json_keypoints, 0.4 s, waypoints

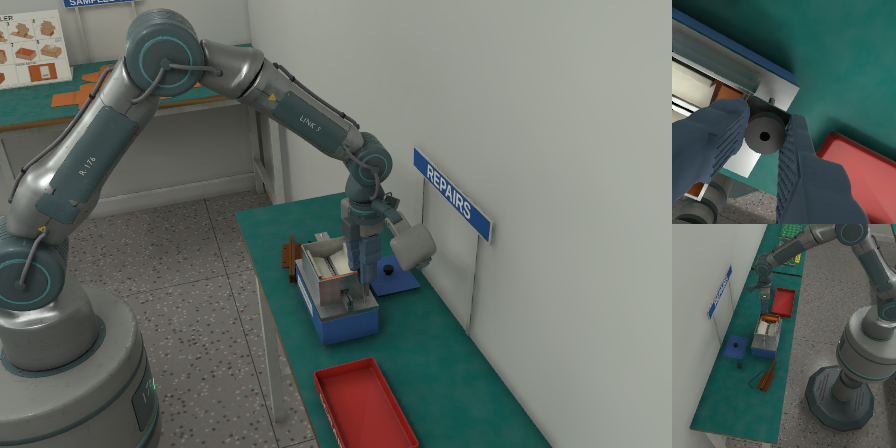R 600 87 156, 0 0 -100, 37 -93 0, 25. Base. Camera 438 -902 898, 9 84 -53, 99 -13 -3
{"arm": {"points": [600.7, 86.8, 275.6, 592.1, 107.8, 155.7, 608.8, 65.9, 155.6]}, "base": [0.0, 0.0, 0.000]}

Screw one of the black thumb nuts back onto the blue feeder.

{"arm": {"points": [601.3, 87.1, 274.5, 589.7, 114.5, 154.4, 612.4, 58.7, 154.6]}, "base": [0.4, 0.0, 0.000]}
